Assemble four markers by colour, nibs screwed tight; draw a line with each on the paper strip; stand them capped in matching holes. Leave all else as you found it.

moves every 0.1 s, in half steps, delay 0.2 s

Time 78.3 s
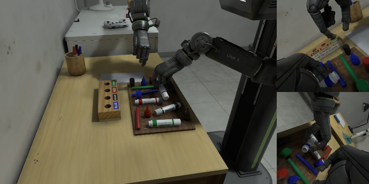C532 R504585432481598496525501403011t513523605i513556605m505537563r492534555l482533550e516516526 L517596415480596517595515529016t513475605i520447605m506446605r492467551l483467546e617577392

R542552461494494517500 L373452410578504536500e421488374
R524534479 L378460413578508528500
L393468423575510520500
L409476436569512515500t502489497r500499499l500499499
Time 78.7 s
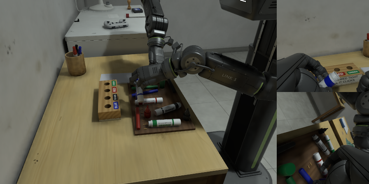C532 R513596422468594490531500405011t513523605i513556605m505537563r492534555l482533550e516529518 L496587403460573555590522536016t512475605i520447605m506446605r492466549l482466544e609577373

L426484447563514510500e413426372
L442494450552510504500e426436408
L454502454546508499500e447474473
L463504463541508499500r499499499
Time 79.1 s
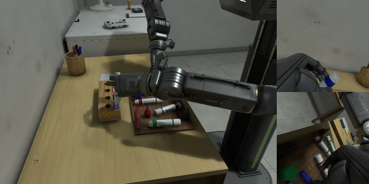C532 R514598421467594489531500405011t513523605i513556605m505537563r492534555l482533550e517531518 L481582394462542582592515535016t513475605i520447605m506446605r492465548l482465543e594569351

L469502477542512501500
L474502485542514501500
L480506490538514499500
L489506495530510499500
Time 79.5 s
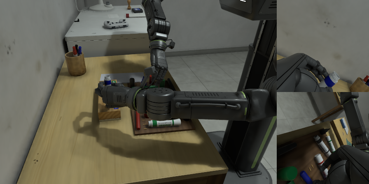C532 R514598421467594489531500405011t513523605i513556605m505537563r492534555l482533550e517531518 L475582388467521592594506533016t513475605i520447605m506446605r491464547l482465543e586567351

hold
hold
L502498501
hold
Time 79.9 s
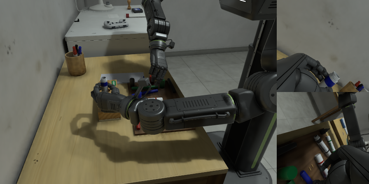C532 R514598421468594489531500405011t513523605i513556605m505537563r492534555l482533550e517531518 L473583387472506596596501528016t513475605i520447605m506446605r491464547l482465542e580569358

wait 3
R500500500
L504498502
hold
hold
L502498501500502500500
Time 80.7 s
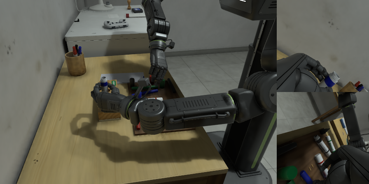C532 R514598421468594489531500405011t513523605i513556605m505537563r492534555l482533550e517531518 L473583387472506596596501528016t513475605i520447605m506446605r491464547l482465542e580569358

hold
hold
R501510503 L504500502502500501500
R501522503 L504504502503500499500
R503538504 L505506503504500500500
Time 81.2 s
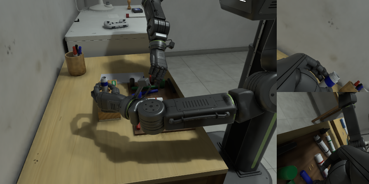C532 R514598421468594489531500405011t513523605i513556605m505537563r492534555l482533550e517531518 L473583387473506596596501527016t513475605i520447605m506446605r491464547l482465542e580569358

R504546502 L504506502505500498500
R502542501 L504504502
R502532501
hold
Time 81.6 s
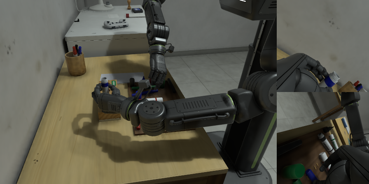C532 R514603422468594489531500405011t513523605i513556605m505537563r492534555l482533550e518534517 L473584387473503596596500527016t513475605i520447605m506446605r491464547l482465542e580570359

R502508501
hold
hold
hold
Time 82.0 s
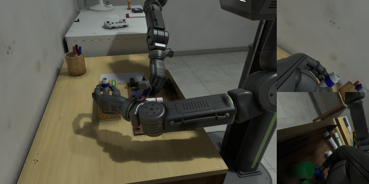C532 R514607422468594489531500405011t513523605i513556605m505537563r492534555l482533550e519536516 L473584387473503596596499527016t513475605i520447605m506446605r491464547l482465542e580570359

hold
L502500501
hold
R502498501 L502504501
L502508501497500501500
L502512501
L502514501
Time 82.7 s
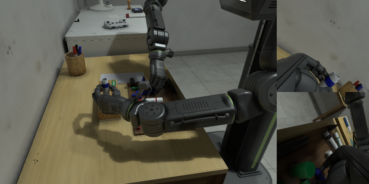C532 R514608422468594489531500405011t513523605i513556605m505537563r492534555l482533550e519537516 L473585387473503596596499527016t513475605i520447605m506446605r491464547l482465542e580570359

L502514501
L502512501
L502512501
L502512501t503488497m499505499
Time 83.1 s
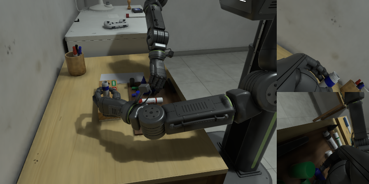C532 R514608422468594489531500405011t513523605i513556605m505537563r492534555l482533550e519536516 L473587387473504596596500527016t513475605i520447605m506446605r491464547l482465542e579570361

L502512501
L502512501
L502514501
L504514502
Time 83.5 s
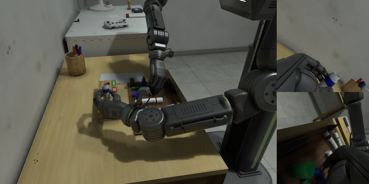C532 R514608422467594489531500405011t513523605i513556605m505537563r492534555l482533550e519536516 L473589387473504596596500527016t514475605i520447605m505447606r491464547l482465542e579570362

L504512502
L502512501
hold
L502504501
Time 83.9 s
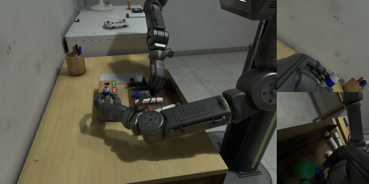C532 R514608422468594489531500405011t513523605i513556605m505537563r492534555l482533550e519537516 L473592388473504596596500527016t514475605i520447605m505446606r491464547l482465542e578570363

hold
Lt501489497
hold
hold
Rt500506500i501494500 Lt500494499i500503499m500502499
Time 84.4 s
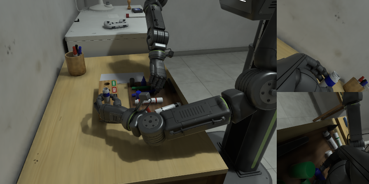C532 R514608422467594489531500405011t513523605i513556605m505537563r492534555l482533550e519536516 L473593388473504596596500527016t514475605i520447605m505446606r491464547l482465542e577570363

Lt501500500i499500500m500501500
Rt500506500i501494500 Lt500501500i500499500m500499500
Rt500506500i500494500 Lt500501500i500498500m500498500
Rt500503499i500497499m500500499 Lt500502500i500498500m500497500
Rt501507497i501492497m500500498r500500499l500500499 Lt500503500i500497500m500497500
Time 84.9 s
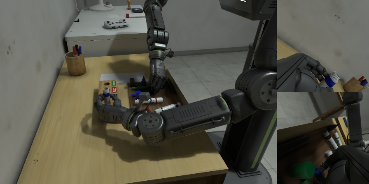C532 R514608422468594489531500405004t513528605i514551606m505537563r492534555l482533550e519536516 L473593388473504596596500527018t514477605i520446606m505446606r491464547l482465542e577570363

Rt501509496i502490496m500500497r500500497l500500498 Lt500504500i500496500m500496500r500500502l500500502
Lt499503500i500497500r500501503l500501503
Rt501510497m500500497r500500498l501500498 Lr500502506l501502505
Rr500500498l501500498 Ll500501503
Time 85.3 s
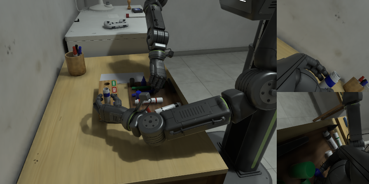C532 R514608422468594489531500405002t513528604i514549605m505537561r492534554l482533549e519536516 L473593388473504596596500527025t514480605i520442606m505442606r491464547l482465543e577570364

Rm500500497r500500498 Lt499500499m500500499r500500503l500500503
R504498500 Lr500500502l500500502
R504498500502500501500m500500497r500500498l500500498
R505500498 Lr500500502
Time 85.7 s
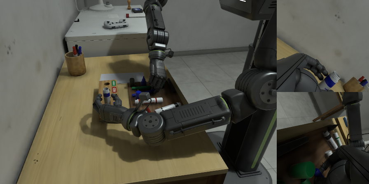C532 R514608422468594489531500405002t513529604i514549605m505537558r492534551l483533546e519536516 L473593388473504596596500527028t513481605i520441606m505440606r491466553l482467548e577570363

R504500500 Ll501500501
Rm500500498r500501498l500501498
hold
R502498501
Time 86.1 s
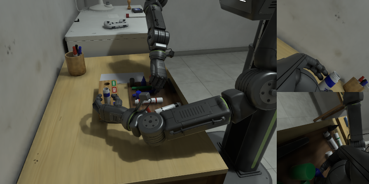C532 R514608422467594490531501405002t513529604i514549605m506537555r492534550l482533545e519537516 L473593388473504596596500527028t512481604i520441606m505440605r491466555l482467549e577570363

R502494501m500501499r500501499l500501499
R502484501498502499500
R498470499495510493500
R492456498490522484500
R480444494483538471500 L503494495
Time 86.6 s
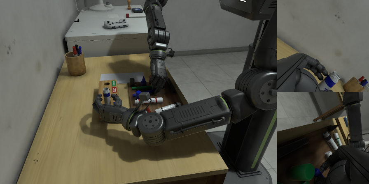C532 R514607422467594490531500405002t513529604i514549605m506538553r492535547l482535542e519537516 L473593388473504596596500527028t512481604i520441606m505440605r491466555l482467550e577570363

R464436491474556458500 L506490485497500501500
R445428485467566447500 L514480473486500502500
R425420480461572440500 L524466465467500503500
R408412473457572435500 L537454481441502506500e557472410
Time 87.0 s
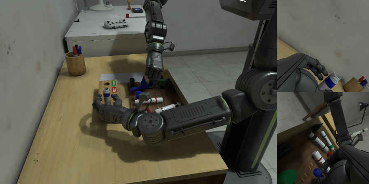C532 R512598421479597487511489401002t513529604i514549605m506538553r492536547l482535542e520536520 L473593387473504596596500527028t512481604i520441606m505440605r491466555l482467550e578570363

R397408469456572432500 L549448514418504507500
R397412469457564435500 L559452551410508508500
R405422474459556443500e490498484 L563464579418514507500e517422392
R417430478461548449500 L563472593428518508500e506460449
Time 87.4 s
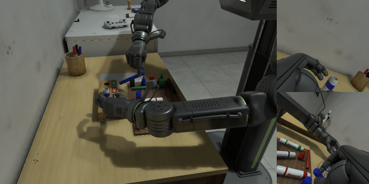C532 R498584416507594467462472412002t513529604i514549605m506538553r492536547l482535542e521536522 L478587383473532591596509525028t512481604i520441606m505440605r491466555l482467550e586566349

R421436480459546448500 L561482610432520506500e498508508
R419436479454548441500 L564492629427524503500
R423442479449550433500 L562502642420528499500
R434454484447548432500 L559514649416534497500
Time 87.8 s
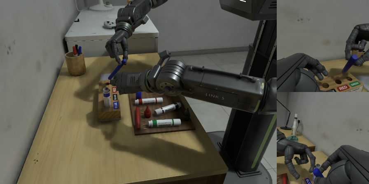C532 R483571410522579443429473435002t513529604i514549605m506538553r492536547l482535542e520536519 L489584397479569570597521509028t512481604i520441606m505440605r491466555l482467550e589558338

R452468489452542440500 L551524643420540495500
R471482494463532454500 L543536632423544492500
R488492496474520471500 L531538606433542490500
L518534574449534490500
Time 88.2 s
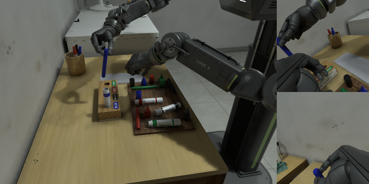C532 R472562407528552419409488461002t513529604i514549605m506538553r492536547l482535542e521541515 L498587418488591539597519485028t512481604i520441606m505440605r491466555l482467550e581566351

R501498498494504495500 L509524543468524493500
R503498499
L504504506
hold
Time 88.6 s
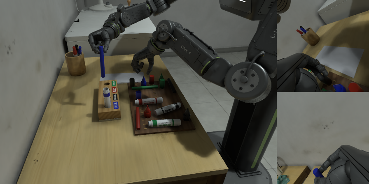C532 R469560406526534410404500473002t513529604i514549605m506538553r492536547l482535542e522544514 L503594435499600502591502458028t512481604i520441606m505440605r491466555l482467550e567566363

hold
hold
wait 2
R505498498 L501500498
hold
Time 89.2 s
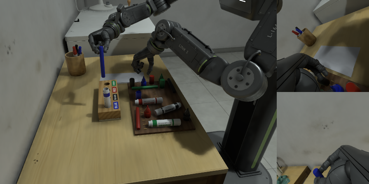C532 R469560406526534409404500473002t513529604i514549605m506538553r492536547l482535542e523544514 L503594435500600500590500456028t512481604i520441606m505440605r491466555l482467550e566566364

Rt502510498r499501499
hold
hold
hold
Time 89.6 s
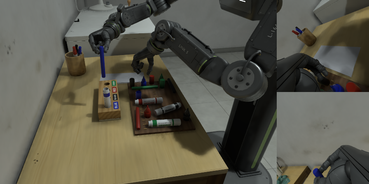C532 R470560406526534409404500473002t513529605i514549605m506538553r491536547l482535542e523544514 L503594435500600500590500456028t512481604i520440606m505440605r491466555l482467550e567566364

L503512499
L503526499498500499500
L503544499
L503552499
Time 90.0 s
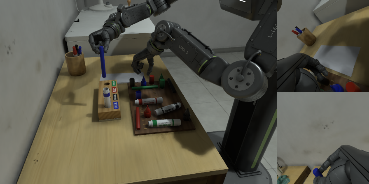C532 R470560406526534409404500473002t514529605i514550605m506538553r491536547l482535542e523544514 L503595435500600500590500456028t512481604i520440606m505440605r491466555l482467550e567566364

L503550499
L503536499
L503520499
hold
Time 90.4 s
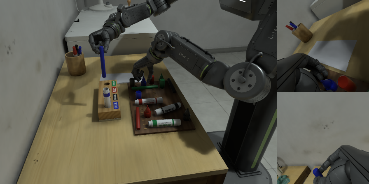C532 R470560406526534409404500473002t514529605i514550605m506538553r491536547l482535542e523544514 L503603435501600499590499456028t512481604i520440606m505440605r491466555l482467550e569567365

hold
hold
Lt500498500i500504499m500502500
Lt500496500i500506499m500505500
Li500505500
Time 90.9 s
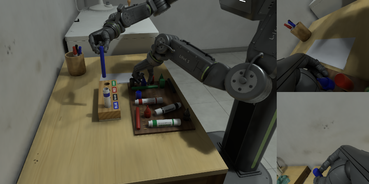C532 R470560406526534409404500473002t514529605i514550605m506538553r491536547l482535542e523544514 L503606435500600499590499456028t512481604i520441606m505440605r491466555l482467550e570568365

Lt500497500i500504500m500505500
Lt500497500i500504500m500505500
Lt500499500i500505500m500505500
Lt501500500i499500500m500501500
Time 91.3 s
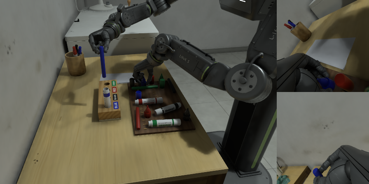C532 R470560406526534409404500473002t514529605i514550605m506538553r491536547l482535542e523544514 L503606435500600499590499456019t512477604i520447605m505446605r491466555l482467550e570568365

Lt501494499i499501499m500501499r500500499
Lt501489497i499503498m500502498r500500497l500500498
Lt501487497i499505499m500504498
Lt501489497i499505499m500505498l501500498
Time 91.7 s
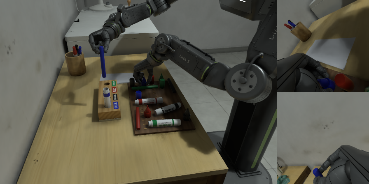C532 R470560406526534409404500473002t514529605i514550605m506538553r491536547l482535542e523544514 L503606435500600499590499456017t513477604i520447605m505447605r491466555l482467550e570568365

L501488498i499506498m500506498r500500498l501500498
L500476496i499507498r500500498
L495458479i499506498r500500498l500500498
L491444457r500500498l500500498
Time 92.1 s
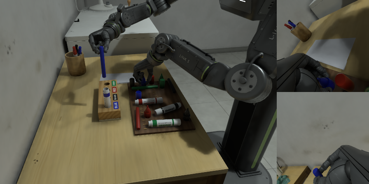C532 R470560406526534409404500473002t514529605i514550605m506538553r491536547l482535542e523544514 L503605435500600499590499456015t513476604i520448605m506448605r491466552l483467547e570568365

L480436425500498500500
R504498497 L474434397500496500500r500499498l500499498e494458425
L467438375500492500500
L465444363500488500500
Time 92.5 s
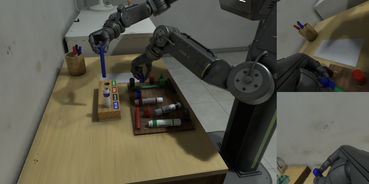C532 R470560406526534409404500473002t514529605i514550605m506538553r491536547l482535542e523544514 L501596427500600500590500456015t513476604i520448605m506448605r492466550l482467545e568565360

L462448359500482500500r500499498l500499499
L463450357500478500500
L463454357500474500500
L464456360500472500500
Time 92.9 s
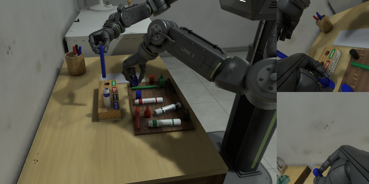C532 R470560405526534409404500473002t514529605i514550605m506538553r491536547l482535542e523544514 L495586404500600500593500464015t513476604i520448605m506448605r492465548l482465543e570557345

L466460373500470500500
L472466389499470502500
L478474419499474502500
L487484446497478501500
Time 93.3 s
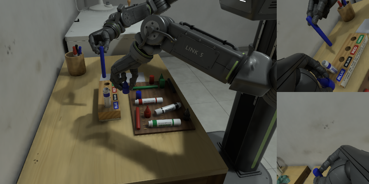C532 R470560405526534409404500473002t514529605i514550605m506538553r491536547l482535542e523544514 L489579380500600501598500479015t513476604i520448605m506448605r492465547l482465543e573550336

L494490472
hold
Rt500510496
hold
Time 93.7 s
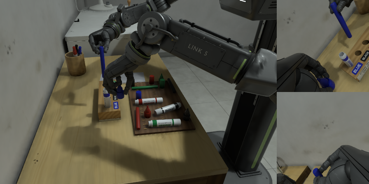C532 R470560405526534409404500473002t514529605i514550605m506538553r491536547l482535542e523544514 L486577371500600500600500490015t513476604i520448605m506448605r492465547l482465543e574547333

hold
hold
hold
hold
